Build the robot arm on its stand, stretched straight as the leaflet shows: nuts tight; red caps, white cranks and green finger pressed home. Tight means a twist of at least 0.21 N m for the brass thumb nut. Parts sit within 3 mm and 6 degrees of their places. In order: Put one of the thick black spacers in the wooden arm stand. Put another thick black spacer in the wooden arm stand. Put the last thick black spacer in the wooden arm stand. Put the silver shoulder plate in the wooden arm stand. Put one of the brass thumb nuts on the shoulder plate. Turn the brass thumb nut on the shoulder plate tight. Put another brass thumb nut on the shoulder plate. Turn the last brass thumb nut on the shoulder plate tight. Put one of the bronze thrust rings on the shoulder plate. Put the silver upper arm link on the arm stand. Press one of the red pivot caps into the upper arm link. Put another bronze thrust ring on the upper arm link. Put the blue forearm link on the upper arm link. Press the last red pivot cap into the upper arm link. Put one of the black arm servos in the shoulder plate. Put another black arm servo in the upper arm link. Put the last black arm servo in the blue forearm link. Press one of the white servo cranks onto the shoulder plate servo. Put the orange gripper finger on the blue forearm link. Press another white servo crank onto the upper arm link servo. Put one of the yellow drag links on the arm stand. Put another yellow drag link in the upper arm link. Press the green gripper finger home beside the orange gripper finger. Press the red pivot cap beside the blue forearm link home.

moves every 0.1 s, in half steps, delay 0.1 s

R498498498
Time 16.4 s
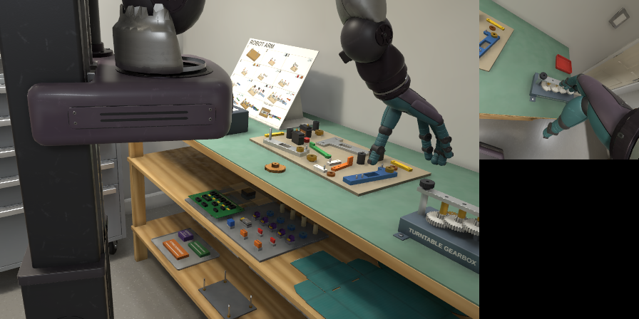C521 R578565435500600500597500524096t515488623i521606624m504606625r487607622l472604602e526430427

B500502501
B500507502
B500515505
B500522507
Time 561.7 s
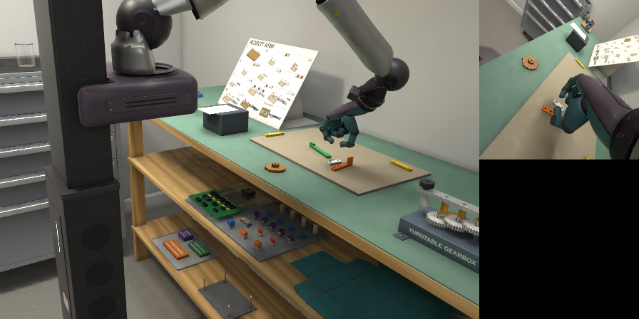C521 R571594526499600500434500575010t518529606i517565608m506544574r490540566l479539560e531478505

R498510500
hold
R498500500
hold
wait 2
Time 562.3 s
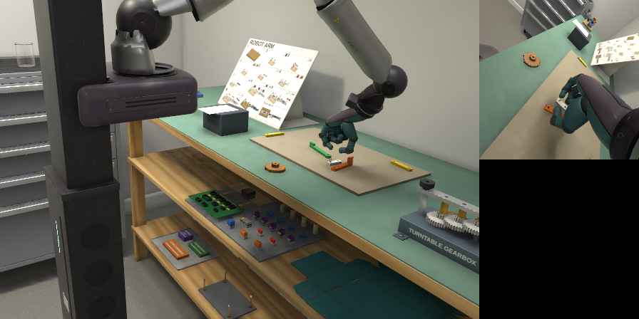C521 R571597526500600500434500575010t518529606i517565608m506544574r490540566l479539560e532481506

R498500500
R498500502
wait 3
R498514496
R497530494
R497544494
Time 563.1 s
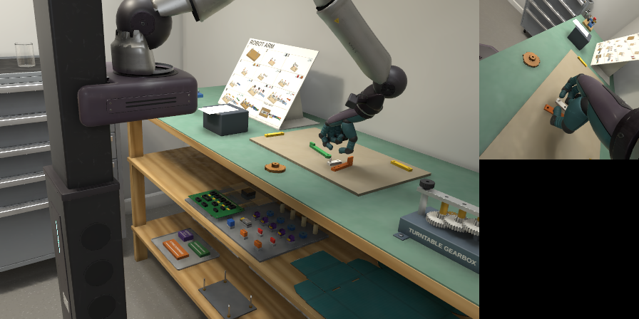C521 R571598527500600500434500575010t518529606i517565608m506544574r490540566l479539560e532482506

R498550496
R498548498
R498542498
R500532498
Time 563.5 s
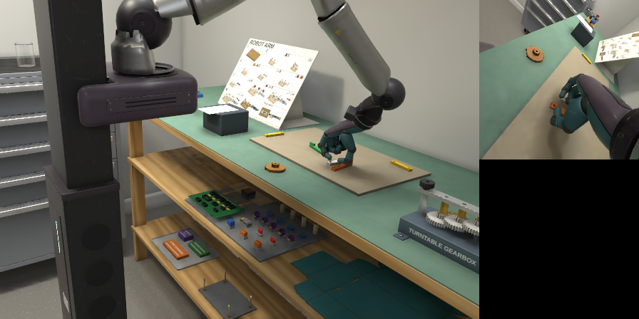C521 R571605526500600500434500575010t518529606i517565608m506544574r490540566l479539560e535487505

R498526498
hold
R500508500
R502502504
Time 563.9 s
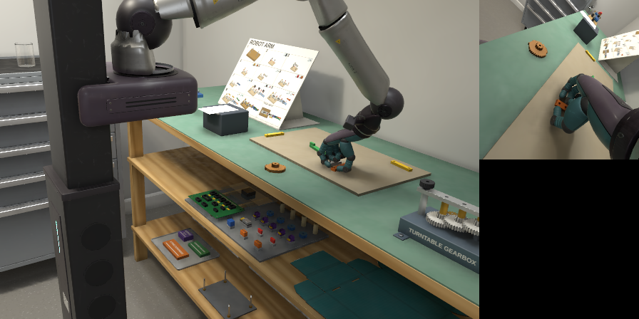C521 R571610526500600500434500575010t518529606i517565608m506544574r490540566l479539560e536491505

R507500507
R509500509
R509500509
R507500507
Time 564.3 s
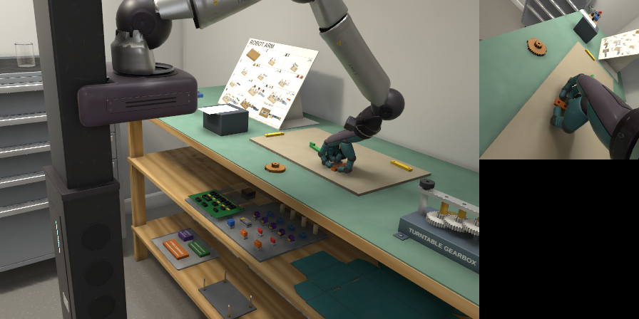C521 R572611527500600500434500575010t518529606i517565608m506544574r490540566l479539560e536492505

hold
hold
hold
Rt500505500i501495500
hold
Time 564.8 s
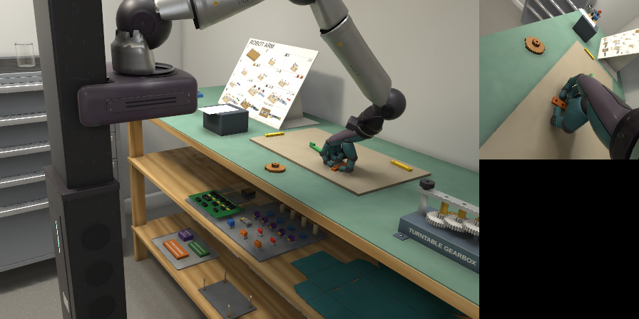C521 R573611528500600500434500575010t518529606i518565607m506544574r490540566l479539560e536493506

hold
Ri500495500
Rt500497500i499500500
Rt500499499i500498499m500500499l500500499
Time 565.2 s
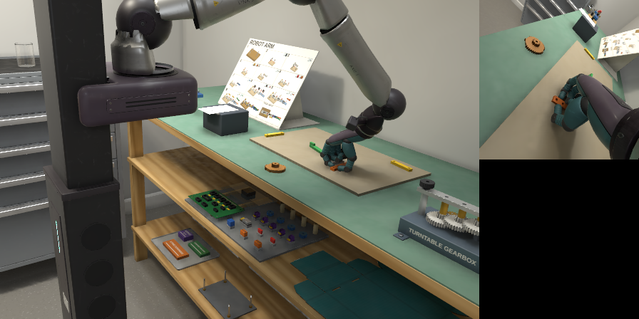C521 R573611528500600500434500575003t518533607i518560608m506544574r490540566l479539560e536493506

Rt501503498i501497498m500500497r500500497l500500497
Rt500506497i501494497
Ri501495498m500500497r500500497l501500497
Rt500505498i501494498m500500497r500500497l501501498
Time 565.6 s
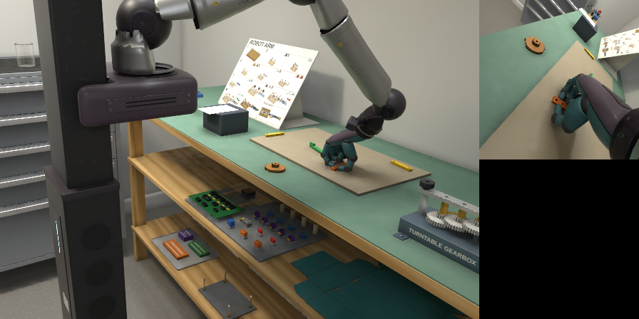C521 R573611528500600500434500575003t518533606i519559607m506544572r491540563l479539557e536493506

Rm500500497l501501498
Rm500500497r500500497l500500498
Rm500500497r500500497l500500498
hold
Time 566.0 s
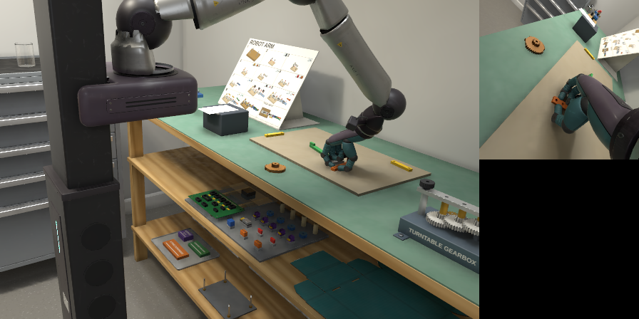C521 R573611528500600500434500575003t518534606i519559607m506544568r491540560l479540555e536493506

Rm500500497r499501498l500501498
R498496498
R498492498
R498484500m500501498r500501499l500501498
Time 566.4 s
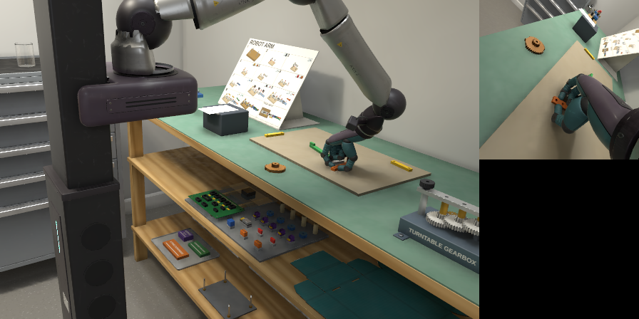C521 R573611528500600500434500575002t518534606i519559608m506544564r490540558l479541552e536493506

R498478500
R498472500
R498468500r500501499
R498470498e493482509
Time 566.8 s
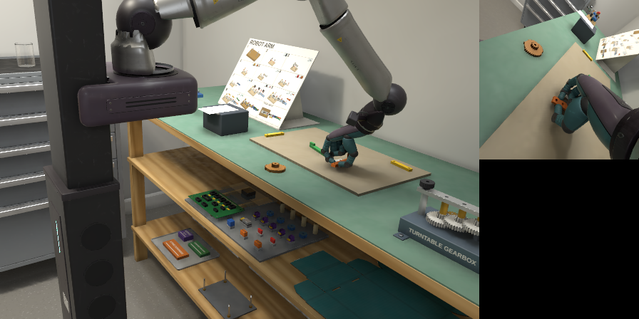C521 R573607528500600500434500575003t518534606i519559608m506545563r490541557l478542551e536490505

Re495488509
hold
R498496500
hold
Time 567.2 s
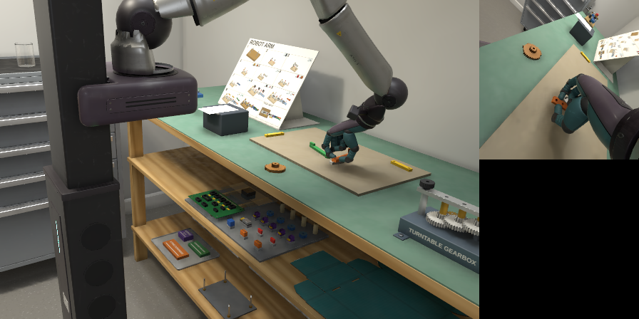C521 R573604528500600500434500575003t518534606i519559608m506545563r490542556l478542551e535488506

hold
R498482500
R498460500
R498424500
R498394500502500500500
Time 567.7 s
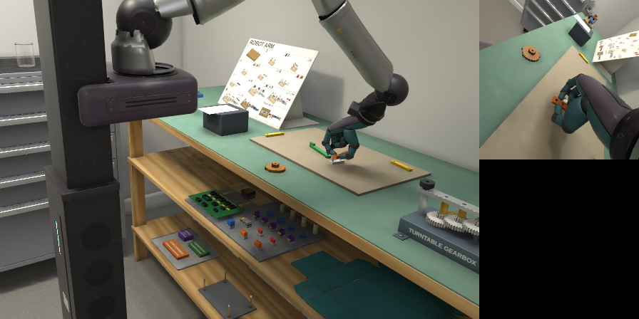C521 R573601528500600500434500575003t518534606i519559608m506545563r490542556l478542551e534486506

R496372502
R489362509502504500500e450410500
R473368529502510500500e439406509
R454384556502520500500e432406518
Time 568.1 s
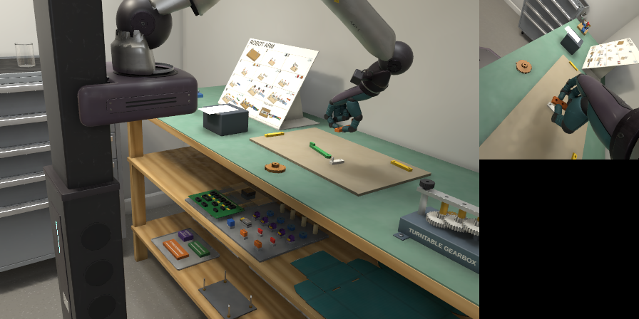C521 R572581529501600501435500576003t518534606i519559608m506545563r490542556l478542551e528473505

R433418582502528502500
R419450600502536502500
R410478609502538502500
R407490614502540502500
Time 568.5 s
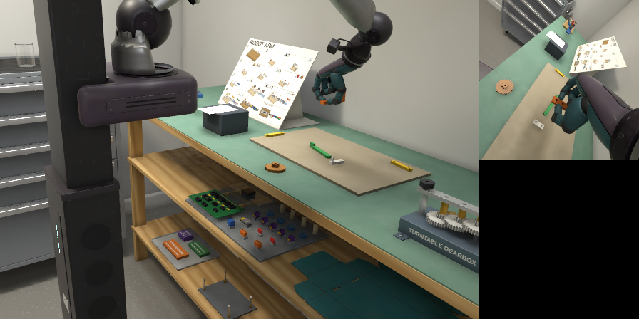C521 R562568542500600502448498585003t518534606i519559608m506545563r490542556l478542551e517459509

R405496614502542502500e438454534
R405498616502542502500
R405498614502542500500
R405498614502542500500
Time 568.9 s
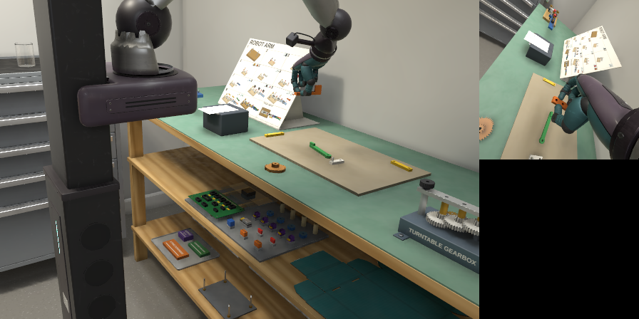C521 R547567561500600503469497595003t518534606i519559608m506545563r490542556l478542551e507451514

R407498614502542502500
R407498614502542502500
R407498616502542502500e458484533
R407498614502542500500e462488535
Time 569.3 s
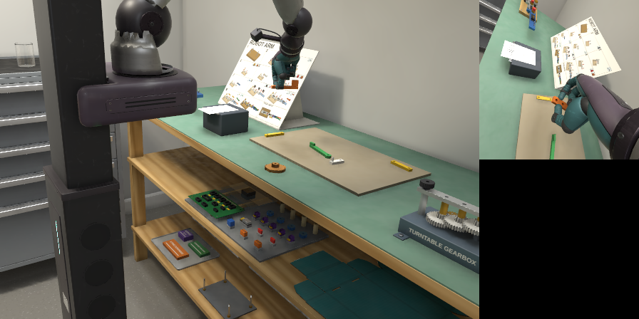C521 R532567581500600504492496600003t518534606i519559608m506545563r490542556l478542551e498446518

R407498614502540500500e468494536
R408498610502540502500e465500544
R411498603502538502500e442500567
R413500599500538502500
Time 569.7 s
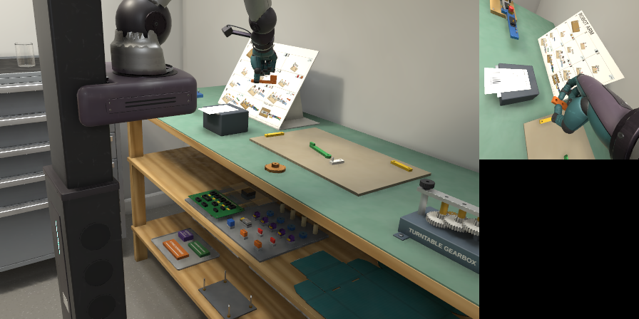C521 R518567600500600505515495599003t518534606i519559608m506545563r490542556l478542551e493445524

R415500599500538502500
R415498603502538502500
R416494607504538502500
R412494609504540502500
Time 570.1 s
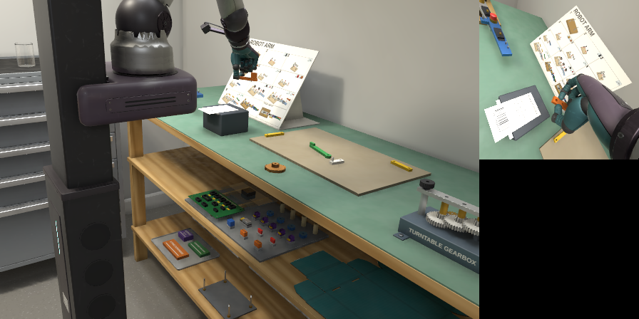C521 R504568616500600504536496593003t518534606i519559608m506545563r490542556l478542551e477445539

R409492614504540502500
R407494616504542502500e375548563
R405494618504542500500e404552554
R409496617504542500500e426558553
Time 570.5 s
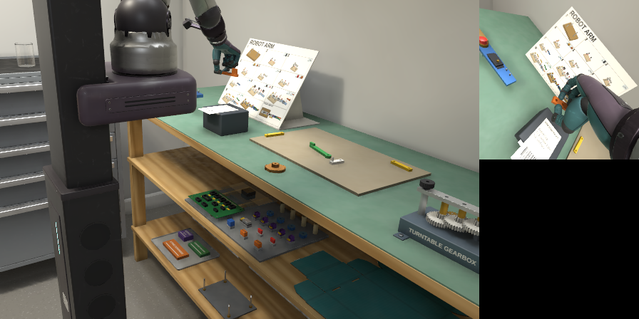C521 R489568635499600506556496583003t518534606i519559608m506545563r490542556l478542551e454451552

R409500615504542500500e448564554
R409508614502542502500t501504498i501493496r499501500e459574559
R415530601502538502500
R431564579502530502500e476598565
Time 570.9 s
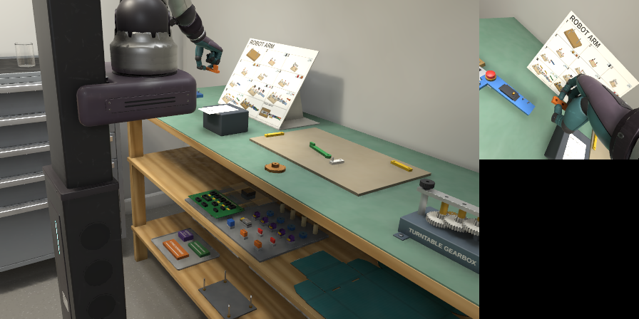C521 R475568654500600507574495567003t518534606i518559607m506545563r490542556l478542551e444461561

R454592552502520502500
R475598527
R491580509
R496548500
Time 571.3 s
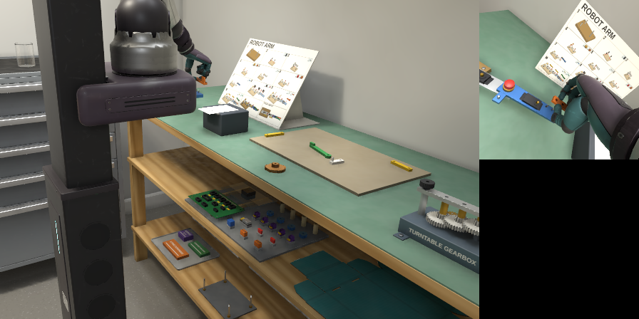C521 R468582663500600507581495559003t519533606i518558607m506545563r489543556l478542551e441476570

R500522496502500500500
hold
R500500498502500500500
hold
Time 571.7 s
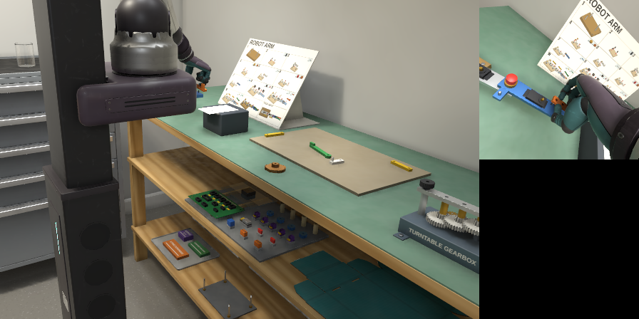C521 R467587663500600508581495558003t519533606i518558607m506545563r489543556l478542551e440480572

hold
R499502494496494500500
R501504492494490501500
R501504492494490503500
R501504494
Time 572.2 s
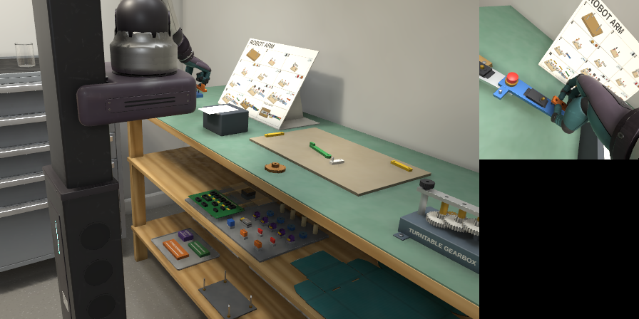C521 R467587663500600507580496560003t519533606i518558607m506545563r489543556l478542551e441480573

hold
hold
hold
hold
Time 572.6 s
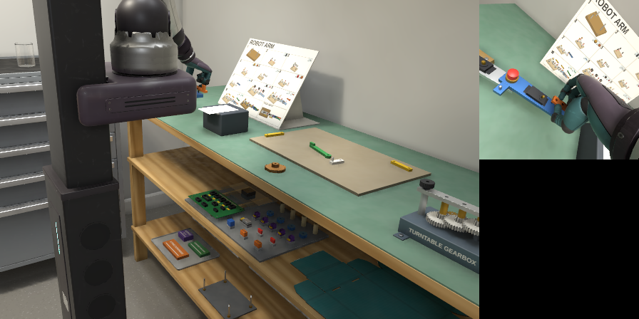C521 R467588663499600505578498563003t519533606i518558607m506545563r489543556l478542551e443480573

hold
hold
R500498496
R501496494
hold
R500496496
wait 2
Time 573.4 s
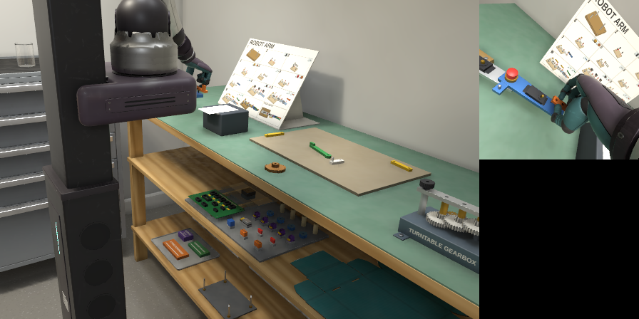C521 R468588662499600505578498563003t519533606i518558607m506545563r489543556l478542550e443479572

hold
R500498498498498500500
hold
hold
hold
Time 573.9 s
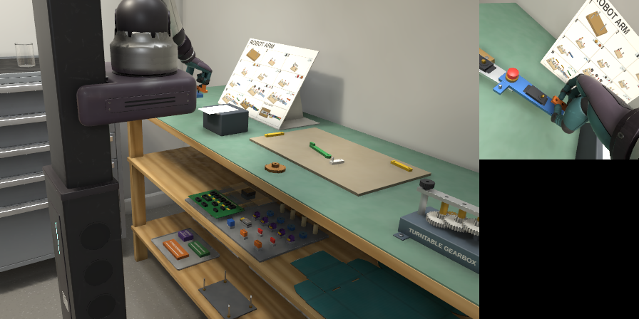C521 R468588663499600504577498563003t519533606i518558607m506545563r489543556l478542551e443479573

hold
R500500498502500502500
R500504498502502502500
R500506498t499504499
R500508498
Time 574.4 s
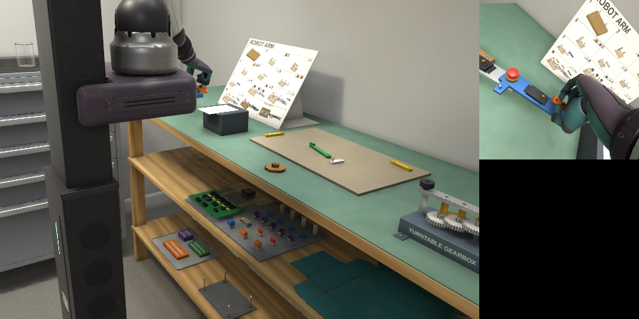C521 R468589663498600505578498563003t519533606i518558607m506545563r489543556l478542551e444480573

R498508498
R498508496
hold
hold
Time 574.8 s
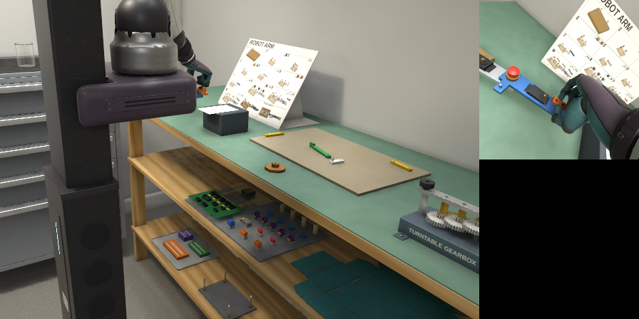C521 R467590663498600505578498563003t518533607i518558607m506545563r489543556l478542550e443481573

hold
hold
R500502498498504498500
R500506498498508498500
R500508498498508498500
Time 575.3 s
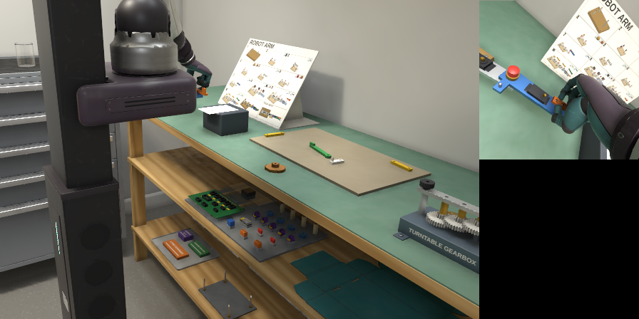C521 R467591663498600504579498562003t518533607i518558607m506545563r489543556l478542551e443481573

hold
hold
hold
Rt500504498i501495497
Rt500501499i500498499
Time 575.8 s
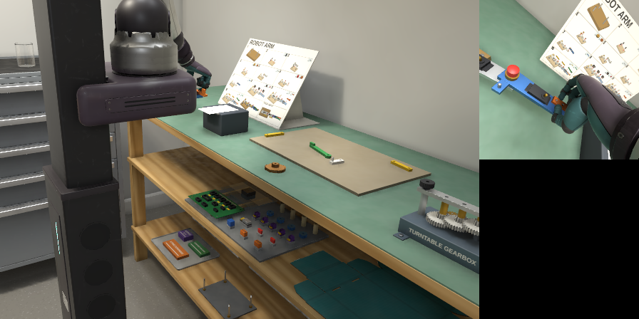C521 R467592663499600504580499559003t518533607i518558607m506545563r489543556l478542551e443483574

Rt500499500i500501500
Rt500496501i500503500
Rt500495501i500504500
Rt500496500
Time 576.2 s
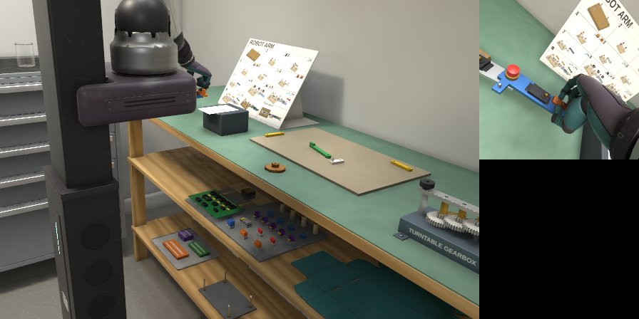C521 R467592663499600504580499559005t518532606i518560607m506545563r489543556l478542551e443483574

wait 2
Rt500499500
hold
R500496498
R500482498e496494496
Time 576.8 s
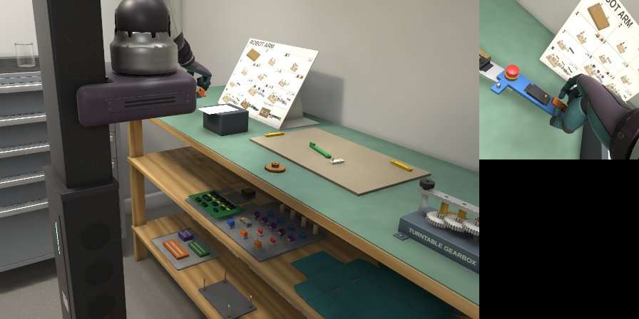C521 R467592663499600504580499559011t518528606i518563608m506545563r489543556l478542551e443483574

R500460498t499499501e501478490
R500426496t499501501i499501500m500499503r500499502l500499502e504456481
R503396492t500502500i499502500m500499507r501497504l500499503e513438472
R519384476498502500500m500498507r500498506l501498506e519422459
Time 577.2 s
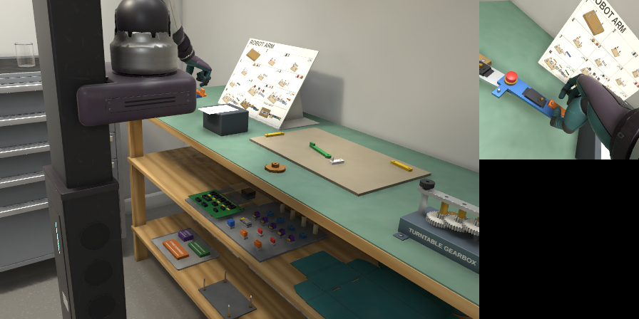C521 R468585663499600504580498559011t517528607i518563608m506544564r490542557l478541552e443480573

R541390453498504500500m500500506r500499504l500499503
R566420428498506500500m500500505
R584452408498506500500r500500502l500500502
R594478396498508500500e525440453
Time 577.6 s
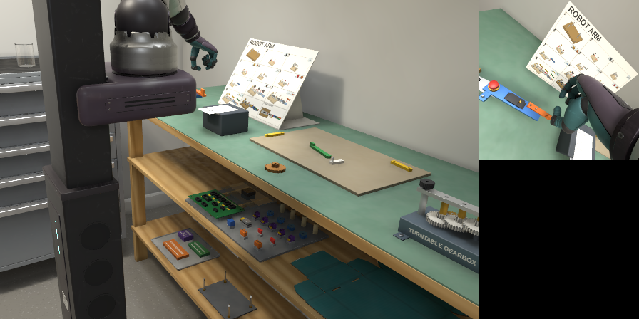C521 R475569655499600503582499558010t518529606i518565608m506543572r490540562l478540555e447466565

R600492390498508500500r500500502e521448457
R602496389500508500500r500500502l501500502e519456459
R602498389500508500500r500500502e524460463
R601498387500508500500e526464465
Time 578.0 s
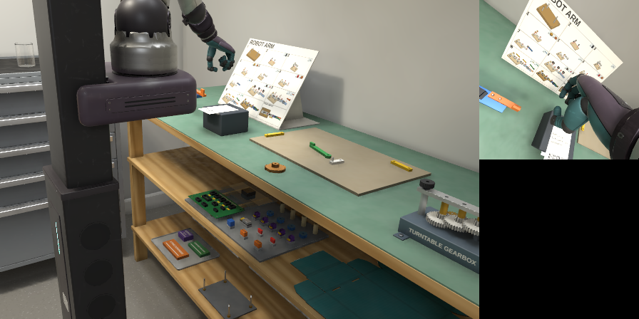C521 R491567638499600503584499554009t518529606i517565608m506543573r490540565l478540558e450456557

R601498387498508500500m500501501r500500501l500499501e527468469
R601498387498508500500e529474470
R602498389498508500500m500500501
R602498389498508500500
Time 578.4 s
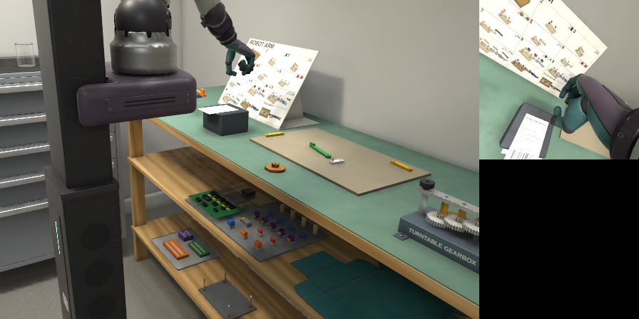C521 R507567621499600502586500550010t518529606i517565608m506544574r490540566l478539560e455451552

R602498389500508500500
R602498389500508500500
R599500388498508500500
R599500388498508500500
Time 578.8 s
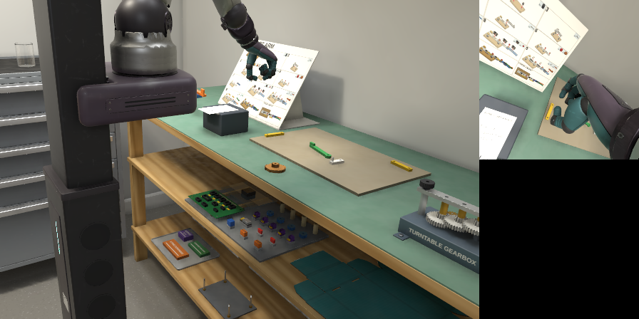C521 R524567603499600502589500547010t518529606i517565608m506543575r490540566l478539560e461448547

R599498388498508500500
R600498390500508498500
R602498389500510498500
R602498389500508500500
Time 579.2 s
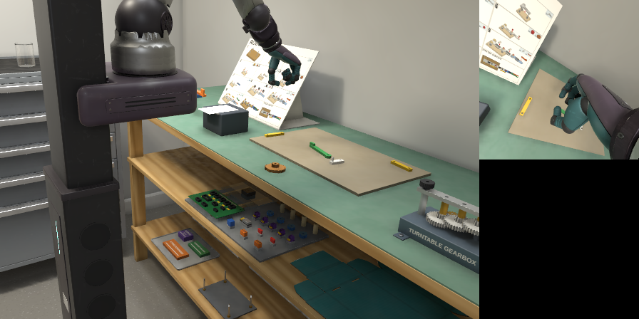C521 R541567585499600501591500543010t518529606i517565608m506543575r490540566l478539560e470446543

R602500389500508500500
R602504389500508500500e586500445
R598514392498508500500
R585544405498508500500
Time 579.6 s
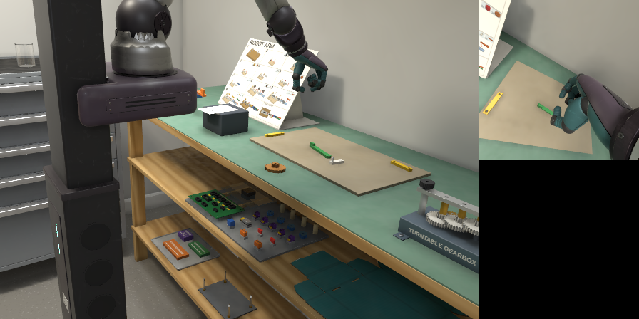C521 R557568568499600501592500538010t518529606i517565608m506543575r490540566l478539560e482446536

R571576421
R544610448e541604608
R525624473500502498500e529624623
R509618489e517622613
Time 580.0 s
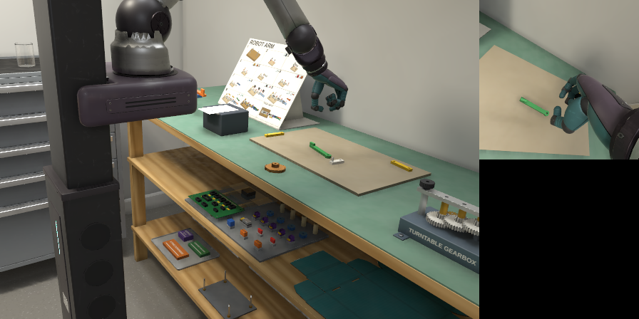C521 R568581556498600500593502536010t518529606i517565608m506543575r490540566l478539560e493454540

R504598496e510606587
R500564496e506572554
R500534496500500498500e503540528
Re501516512
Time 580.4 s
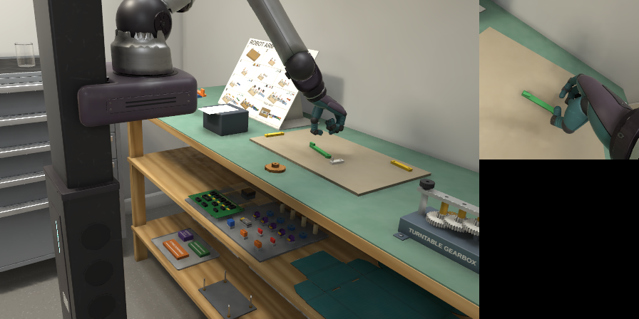C521 R569596556499600500594501535010t518529606i517565608m506543575r490540566l478539560e496471555

hold
hold
hold
hold
R500520498
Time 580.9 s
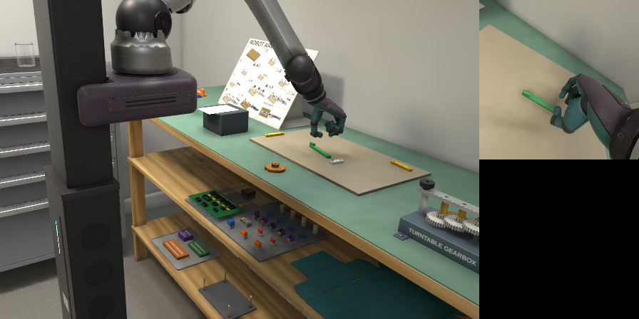C521 R569597555500600500594500535010t518529606i517565608m506543575r490540566l478539560e496473557

R500542500
R500556502
R500556502
R500550500
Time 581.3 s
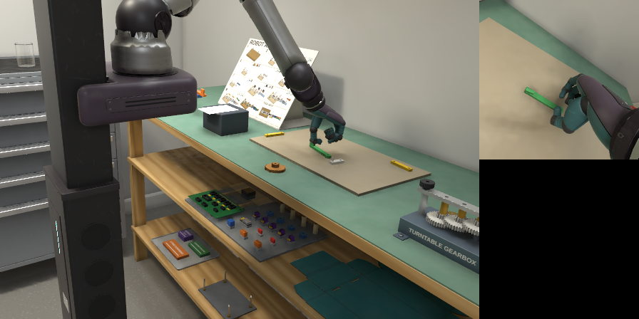C521 R569603556499600500594501535010t518529606i517565608m506543575r490540566l478539560e497479560

R500544496e506546517
R500530498e505530509
Re504516504
hold
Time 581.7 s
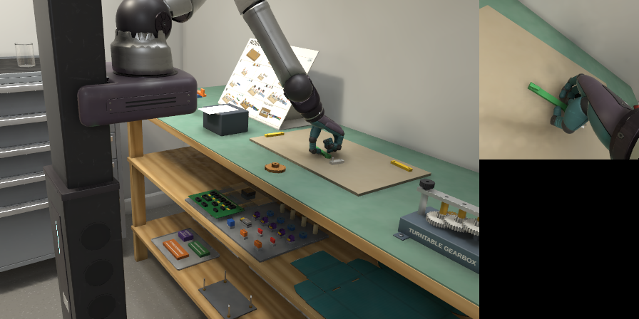C521 R569610556499600500594501535010t518529606i517565608m506543575r490540566l478539560e498486563

hold
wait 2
Rt500505500i501495500
hold
Ri501495500
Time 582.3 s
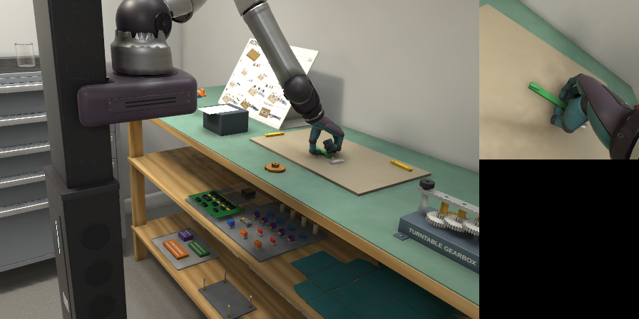C521 R569611556500600500594500535006t518532606i518563608m506543575r490540566l478539560e498487563

Ri500495500
Rt500501500i500498500
Rt500498499i500499499m500500499
Rt501501498i501497498m500500497r500501498l501501498
Rt501504497i501495497r500500497
